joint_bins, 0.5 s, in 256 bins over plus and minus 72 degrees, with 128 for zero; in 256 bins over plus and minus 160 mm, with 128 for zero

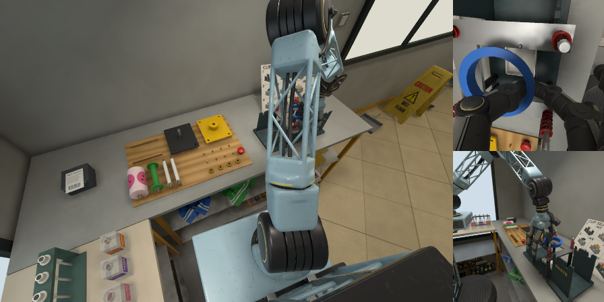R joints 15 43 -39 102 51 47 93, 598 -460 179, 20 2 -98, -98 -8 -20, 0, tips 0 -11 175, 30 95 176, 0 10 177, -30 95 177. Torso joints 545. Base. Head -19 53. Camera 10 179 888, 57 -20 -80, -33 -94 0

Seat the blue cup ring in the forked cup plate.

125 132 126 125 124 130 134 0 128 128 128 128 128 128 128 128 128 128 128 128 128 128 128 128 128 128
